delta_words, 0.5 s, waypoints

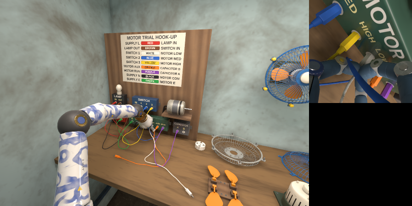R -17 467 839, 30 73 62, 93 -36 -3, 0, tips 0 -9 133, 3 3 129, -9 6 133. Base. Camera 547, 1 33 94, 100 -2 0

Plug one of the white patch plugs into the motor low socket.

R left 1 up 2 near 3 tipaway 0 open 17t500491499i511505503m494502498 B501500500
